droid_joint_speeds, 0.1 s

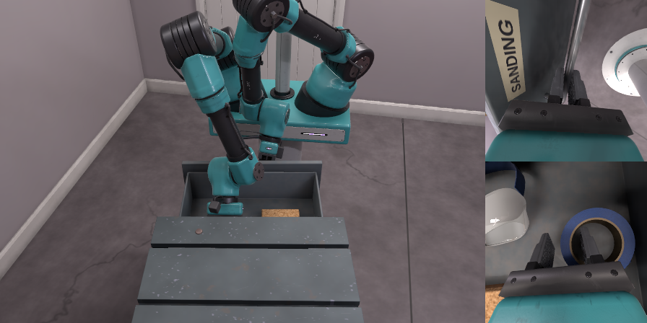R joints -13 59 117 31 -42 148, 601 -104 34, 68 6 -73, 10 -100 1, 46. L joints -48 63 142 39 -47 105, 333 -29 57, 48 -15 -86, -88 -11 -47, 12. Camera 1409 96 992, -76 -13 -63, -15 99 -3

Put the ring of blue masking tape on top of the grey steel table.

[0.00, 0.04, -0.03, -0.01, -0.02, 0.01, 0.93, 0.00, 0.00, 0.00, 0.00, 0.00, 0.00, 1.00]
